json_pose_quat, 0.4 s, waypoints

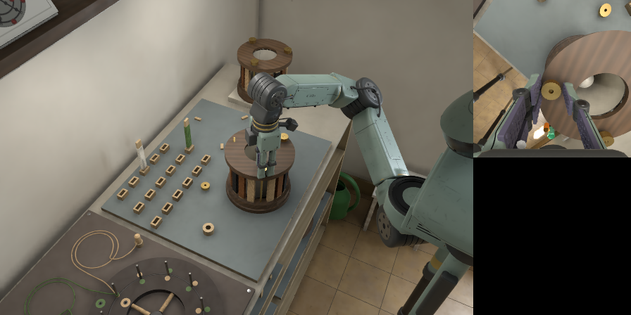R 599 85 1065, 0 0 -100, 82 -57 0, 31. Base. Camera 182 762 1916, 42 -56 -72, -80 -59 0
{"arm": {"position": [0.599, 0.085, 1.065], "rotation": [0.001, -0.886, -0.463, 0.000], "gripper": 0.031}, "base": [0.000, 0.000, 0.000]}

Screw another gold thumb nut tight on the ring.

{"arm": {"position": [0.599, 0.084, 1.065], "rotation": [0.002, -0.907, -0.421, 0.000], "gripper": 0.021}}
